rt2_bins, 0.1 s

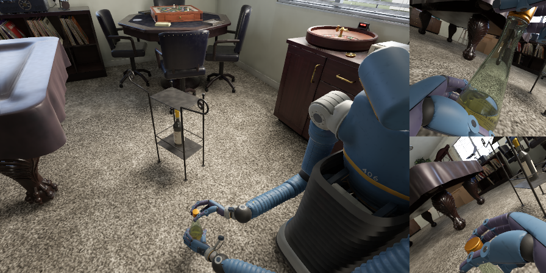R 670 -357 283, 98 0 -21, 1 -100 6, 26, tips 14 25 146, 25 67 144, 5 64 146, -9 36 58. L 652 -373 109, -31 -86 -41, -91 39 -12, 74, tips 14 -1 146, 23 -89 143, 6 -91 143, -11 -94 138. Camera 906 259 1270, -34 -73 -60, -91 42 0

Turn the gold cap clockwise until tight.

0 128 128 128 128 128 136 228 128 128 128 128 129 128 128 129 129 128 128 128 128 128 128 128 128 128 127 128 128 128 128 128 128 128 128 128 128 128 128
